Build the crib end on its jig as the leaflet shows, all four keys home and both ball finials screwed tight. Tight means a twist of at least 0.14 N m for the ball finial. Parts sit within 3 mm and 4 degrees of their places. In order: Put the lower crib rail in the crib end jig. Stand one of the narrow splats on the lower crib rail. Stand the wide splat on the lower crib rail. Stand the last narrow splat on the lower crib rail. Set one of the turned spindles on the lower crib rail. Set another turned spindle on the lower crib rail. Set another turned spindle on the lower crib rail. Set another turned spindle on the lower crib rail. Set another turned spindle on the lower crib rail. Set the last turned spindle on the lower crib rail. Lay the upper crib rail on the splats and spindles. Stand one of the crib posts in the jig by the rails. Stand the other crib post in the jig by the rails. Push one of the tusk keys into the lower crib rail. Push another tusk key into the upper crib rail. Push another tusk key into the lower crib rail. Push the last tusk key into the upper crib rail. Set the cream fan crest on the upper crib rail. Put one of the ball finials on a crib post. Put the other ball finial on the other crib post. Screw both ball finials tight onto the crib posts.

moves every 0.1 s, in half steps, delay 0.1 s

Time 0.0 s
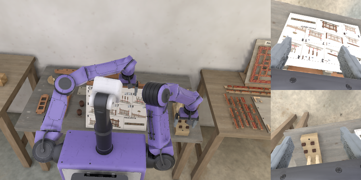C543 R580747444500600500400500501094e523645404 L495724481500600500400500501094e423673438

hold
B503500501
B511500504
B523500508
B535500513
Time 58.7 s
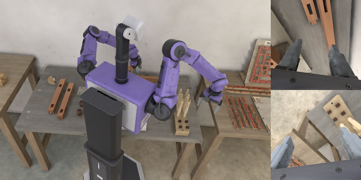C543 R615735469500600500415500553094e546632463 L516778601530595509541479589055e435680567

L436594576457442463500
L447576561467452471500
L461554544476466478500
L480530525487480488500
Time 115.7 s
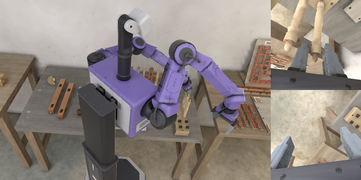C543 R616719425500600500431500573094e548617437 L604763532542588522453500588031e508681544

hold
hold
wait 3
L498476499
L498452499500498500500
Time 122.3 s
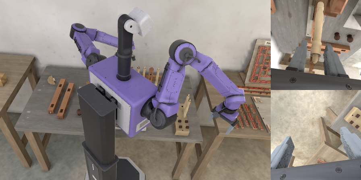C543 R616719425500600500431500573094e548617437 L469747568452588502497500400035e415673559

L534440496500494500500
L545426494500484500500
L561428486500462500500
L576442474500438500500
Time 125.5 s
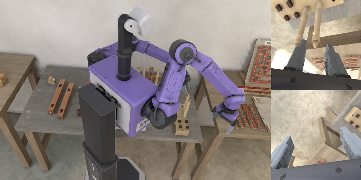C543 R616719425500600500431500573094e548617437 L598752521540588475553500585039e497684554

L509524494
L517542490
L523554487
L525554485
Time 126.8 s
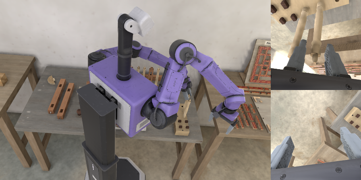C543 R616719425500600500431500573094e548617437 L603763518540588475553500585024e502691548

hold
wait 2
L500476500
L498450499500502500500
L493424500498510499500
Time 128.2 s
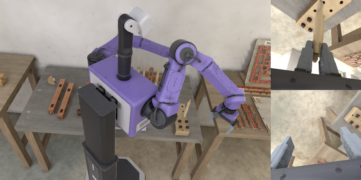C543 R616719425500600500431500573094e548617437 L576742526522587457590499544018e480680564

L325474550497568501500
L325474550497568501500
L324474552497568501500
L324476552497568501500
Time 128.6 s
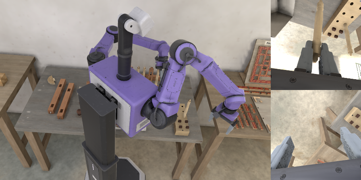C543 R616719425500600500431500573094e548617437 L553739533508587451599498514018e466677568

L324478552497566501500
L325478555499566502500
L327480559499568502500
L330480565499570502500
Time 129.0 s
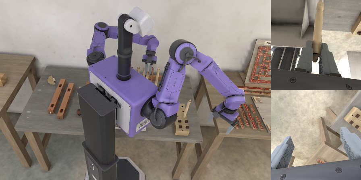C543 R616719425500600500431500573094e548617437 L522735542490587452597497475018e443673568

L332484572501572503500
L337488583502574501500
L344494590503578502500
L366506590504584501500
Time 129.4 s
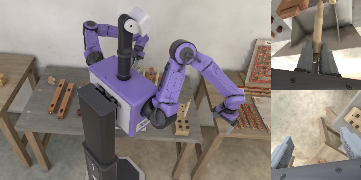C543 R616719425500600500431500573094e548617437 L497732554473587460580497441018e428671565

L393520582506582502500
L432534560506564502500
L464542536
L484534516
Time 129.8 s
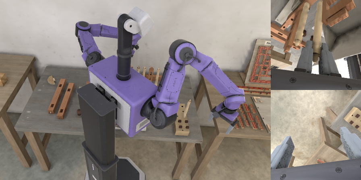C543 R616719425500600500431500573094e548617437 L481735565460588475551499414018e422671562

hold
hold
hold
hold
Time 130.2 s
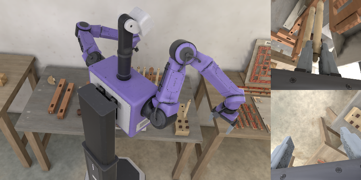C543 R616719425500600500431500573094e548617437 L480739567459588478547500412018e422672562

hold
L502508501
L502514501497500501500
L502522501
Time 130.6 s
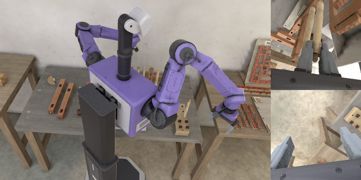C543 R616719425500600500431500573094e548617437 L480739567459588478547500412018e422672562

L502526501
L500528500500500500500
L500528500
L500526500
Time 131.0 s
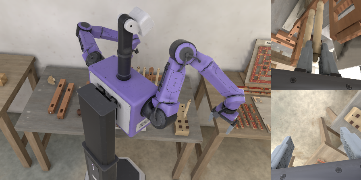C543 R616719425500600500431500573094e548617437 L480743567458588477547500412018e423672563

L500524500
hold
hold
hold
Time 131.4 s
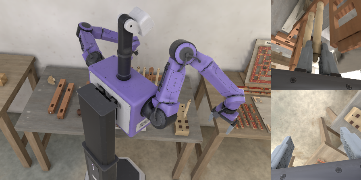C543 R616719425500600500431500573094e548617437 L480746567458588477547500412018e424673564

hold
hold
L500500500500500500500
hold
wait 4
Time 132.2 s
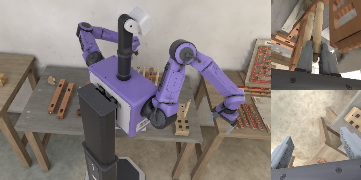C543 R616719425500600500431500573094e548617437 L480746567458588477547500412018e424673564

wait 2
L500500500500500500517
hold
L500502500
hold
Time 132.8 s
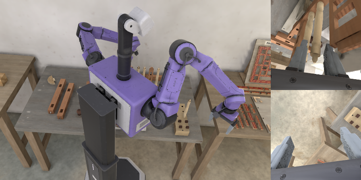C543 R616719425500600500431500573094e548617437 L480746567458588477547500412035e424673564

L500502500
L505490503
L514470507
L525444510
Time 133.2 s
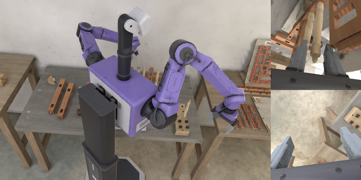C543 R616719425500600500431500573094e548617437 L480745567458588477547500412035e425673564

L533422508
L529412479
L518410435
L504416399
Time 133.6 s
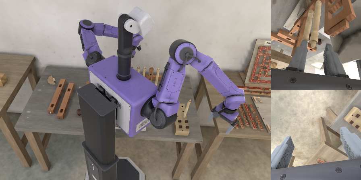C543 R616719425500600500431500573094e548617437 L485735567458588477547500412035e427669564

L493424382
L489440391
L491456414
L494474445
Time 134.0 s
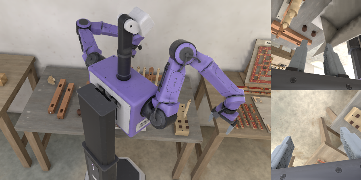C543 R616719425500600500431500573094e548617437 L484722549459588478547500412035e423667562

L496486471
hold
hold
hold
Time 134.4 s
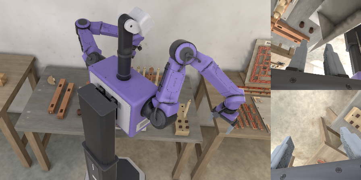C543 R616719425500600500431500573094e548617437 L484721545458588478547500412035e423666562

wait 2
R498504503499498502500
R492516512495492507500e512504501
R486530524490484515500e525506502
R478548536483476522500e541512504
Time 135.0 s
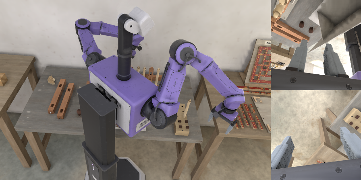C543 R616720426498600499430500572094e549617437 L484721545458588477547500412035e423666562

R472562551478466529500e555516504
R464576567474458531500e569524506
R458582583474450531500e579530505
R454586599476444528500e585538502
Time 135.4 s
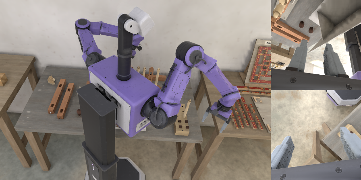C543 R611730434485598485419496558094e556619438 L484721545458588477547500412035e423667562

R453584618481440524500e591544501 L500500500
R454576638490440515500e593552498
R457566655500442507500e591556494
R462550670512448501500e587560489
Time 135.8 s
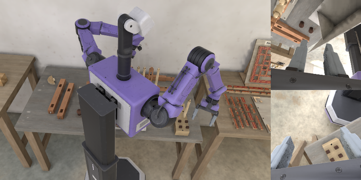C543 R603745455481593468404489526094e573628439 L484721545458588477547500412035e423666562

R469532680522458493500e582562486
R478512681531468490500e577562482
R490492675536478486500e568558478
R500476660539488485500e559552477
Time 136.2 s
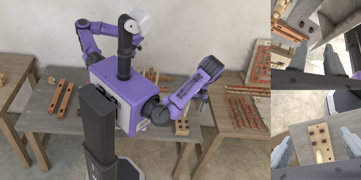C543 R599748482491597476400491504094e585638437 L484721545458588477547500412035e423667562

R511466640539496485500e549546478
R516462615536502486500e539538478
R518464587530504489500e530530481
R514472558522504493500e522522486
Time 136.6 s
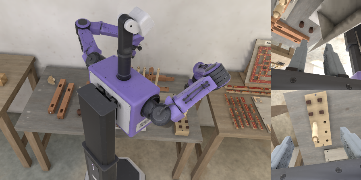C543 R600744501498600493400498502094e591643435 L484721545458588477547500412035e423666562

R507484532e513512492
R504492515e506506495
hold
hold
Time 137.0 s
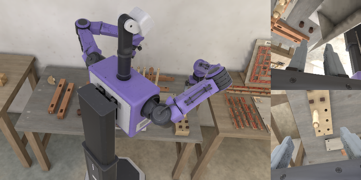C543 R602741506500600500400500503094e594646433 L484721545458588477547500412035e423666562

hold
R498522499500500500460
R498544499500500500460
R498558499500500500460
R500556500500500500474
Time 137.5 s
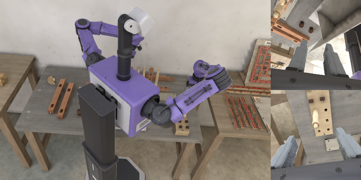C543 R602744506500600500400500503064e594647434 L484721545458588477547500412035e423667562

R500540500
hold
hold
hold
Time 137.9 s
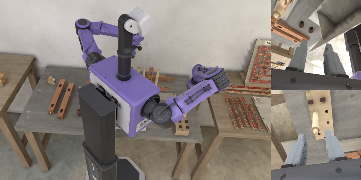C543 R602751506500600500400500503038e595650436 L484721545458588477547500412035e423667562

hold
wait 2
R501514498
R501532498
R501552498e508528513
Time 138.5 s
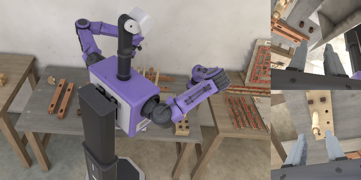C543 R602753506500600500400500503038e595651437 L484721545458588477547500412035e423667562

R501562498e508534517
R500560500e508534517
R498548499e505528513
R500530500501500498500
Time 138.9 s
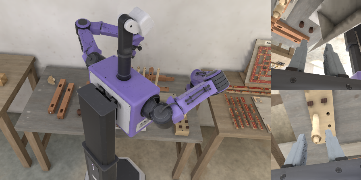C543 R602761506499600500400499503038e596655439 L484721545458588477547500412035e423667562

hold
hold
hold
hold
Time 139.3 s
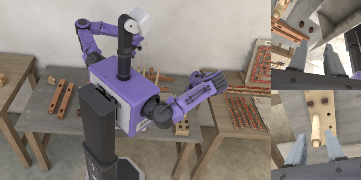C543 R602764506500600500400500503038e596657440 L484721545458588477547500412035e423667562

R500500500500500500462
hold
hold
hold
hold
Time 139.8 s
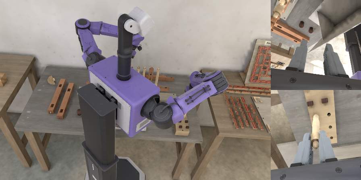C543 R602764506500600500400500503018e596657440 L484721545458588477547500412035e423666562

hold
R498476499
R498450499
R498414499
R498388499
R498362499e486436457
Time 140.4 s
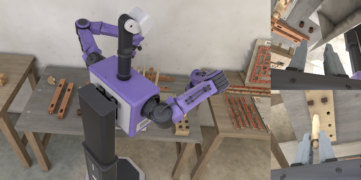C543 R602756506500600500400500503018e595651437 L484721545458588477547500412035e423666562

R498344499e482434452
R498332499e478436451
R498328499e472436456
R500326500e470442463
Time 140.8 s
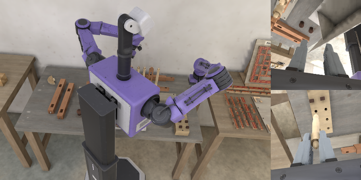C543 R602735506500600501400500503018e593643431 L484721545458588477547500412035e423666562

R498324499e465444469
R498326499e464450475
R498326499e462454484
R498330499e461460493
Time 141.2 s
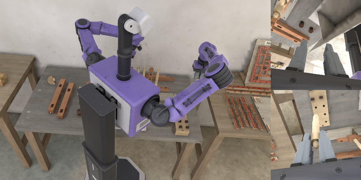C543 R602709506500600501400500503018e588634425 L484721545458588477547500412035e423666562

R499340502e461464500
R497370501
R500404500
R500444500
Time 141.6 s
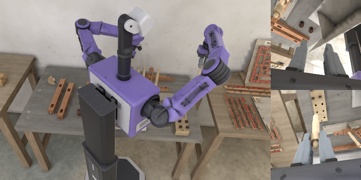C543 R602682506500600500400500503018e581628424 L484721545458588477547500412035e423666562

hold
R500490500
R500496500
hold
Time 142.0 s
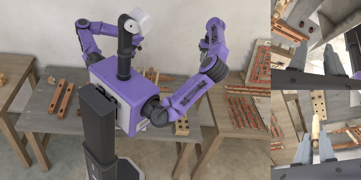C543 R602677506500600500400500503018e580627425 L484721545458588477547500412035e423666562

hold
B499500503
B496500513
B492500528
R496498499 B488500543
